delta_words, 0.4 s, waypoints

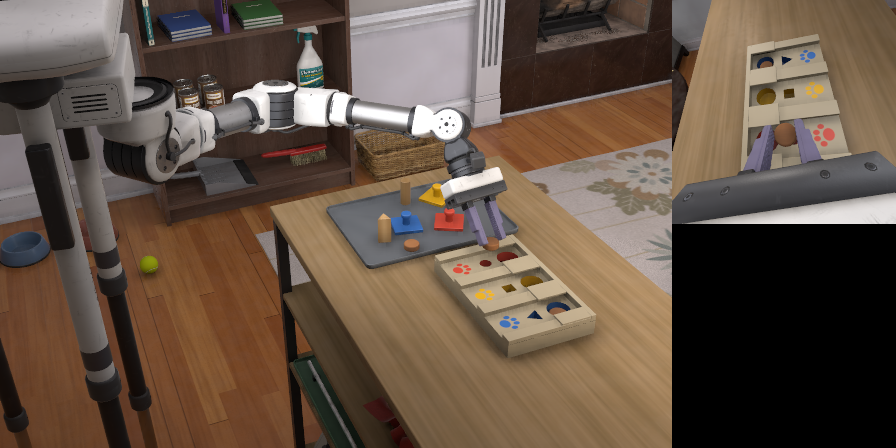R 254 878 1357, 29 74 -61, -90 0 -43, 29. Base. Camera 966, -2 53 85, 100 4 0

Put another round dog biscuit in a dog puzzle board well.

R right 56 down 6 near 57 cw 4 close 2 B500500500
